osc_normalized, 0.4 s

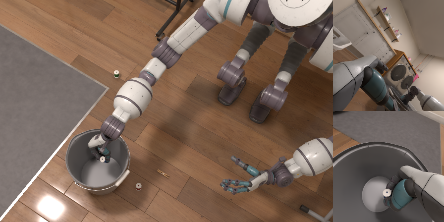R 790 -419 183, 15 41 -90, 10 -91 -40, 10, tips 22 42 153, 30 73 155, 6 70 154. L 587 105 348, 13 -99 0, -95 -12 -30, 119, tips 21 13 152, 30 -130 154, 6 -130 154. Camera 1238 42 1913, -42 -18 -89, -52 85 8

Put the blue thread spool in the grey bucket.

[-0.041, 0.114, -0.512, 0.049, 0.195, -0.156, 1.00, 0.000, 0.000, 0.000, -0.002, -0.007, -0.003, 0.000, 0.000, 0.000, 0.000, -0.001, 0.000, 0.000, 0.000, 0.000, -1.00, 0.000, 0.000, 0.000, 0.000, 0.000, 0.000, 0.000, 0.000, 0.000]
